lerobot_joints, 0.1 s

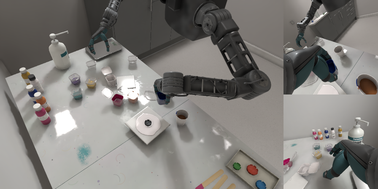R joints 57 67 -73 127 -139 40 -85, 504 -126 128, 8 65 -75, 99 -12 0, 66, tips 15 6 125, 21 87 126, 4 87 125, -13 87 122. L joints 1 67 5 113 109 -99 -74, 360 358 130, -5 -1 -100, 22 98 -2, 44, tips 16 -14 124, 21 -72 125, 4 -74 125, -12 -71 121. Torso joints 338. Base. Camera 720 836 787, -31 -60 -74, -89 45 0
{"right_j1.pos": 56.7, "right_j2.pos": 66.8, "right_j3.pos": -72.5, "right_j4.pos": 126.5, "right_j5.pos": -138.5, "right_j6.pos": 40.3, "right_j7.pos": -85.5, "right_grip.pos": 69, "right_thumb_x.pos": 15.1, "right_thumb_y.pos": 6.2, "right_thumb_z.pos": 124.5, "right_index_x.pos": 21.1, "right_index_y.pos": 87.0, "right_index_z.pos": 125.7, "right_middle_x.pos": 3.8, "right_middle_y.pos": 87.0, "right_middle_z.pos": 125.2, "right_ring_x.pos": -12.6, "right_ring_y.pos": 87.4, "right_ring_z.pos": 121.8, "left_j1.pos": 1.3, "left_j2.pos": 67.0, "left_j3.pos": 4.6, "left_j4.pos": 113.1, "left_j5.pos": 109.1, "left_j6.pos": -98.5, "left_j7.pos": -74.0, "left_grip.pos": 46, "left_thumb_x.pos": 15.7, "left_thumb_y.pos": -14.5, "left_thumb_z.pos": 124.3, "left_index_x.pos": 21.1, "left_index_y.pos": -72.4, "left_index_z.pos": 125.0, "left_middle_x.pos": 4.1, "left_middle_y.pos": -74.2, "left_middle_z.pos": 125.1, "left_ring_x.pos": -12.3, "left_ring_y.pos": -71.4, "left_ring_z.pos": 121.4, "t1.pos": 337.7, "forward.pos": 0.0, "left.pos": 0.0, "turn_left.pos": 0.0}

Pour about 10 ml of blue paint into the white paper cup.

{"right_j1.pos": 56.7, "right_j2.pos": 66.8, "right_j3.pos": -72.5, "right_j4.pos": 126.5, "right_j5.pos": -138.5, "right_j6.pos": 40.3, "right_j7.pos": -85.5, "right_grip.pos": 69, "right_thumb_x.pos": 15.2, "right_thumb_y.pos": 5.8, "right_thumb_z.pos": 124.6, "right_index_x.pos": 21.1, "right_index_y.pos": 86.9, "right_index_z.pos": 125.7, "right_middle_x.pos": 3.9, "right_middle_y.pos": 87.5, "right_middle_z.pos": 125.2, "right_ring_x.pos": -12.5, "right_ring_y.pos": 87.6, "right_ring_z.pos": 121.8, "left_j1.pos": 5.5, "left_j2.pos": 65.6, "left_j3.pos": -1.1, "left_j4.pos": 119.4, "left_j5.pos": 108.7, "left_j6.pos": -99.6, "left_j7.pos": -74.4, "left_grip.pos": 30, "left_thumb_x.pos": 15.5, "left_thumb_y.pos": -23.2, "left_thumb_z.pos": 122.9, "left_index_x.pos": 21.0, "left_index_y.pos": -68.4, "left_index_z.pos": 124.4, "left_middle_x.pos": 4.1, "left_middle_y.pos": -72.1, "left_middle_z.pos": 124.4, "left_ring_x.pos": -12.8, "left_ring_y.pos": -70.1, "left_ring_z.pos": 121.7, "t1.pos": 337.6, "forward.pos": 0.0, "left.pos": 0.0, "turn_left.pos": 0.0}
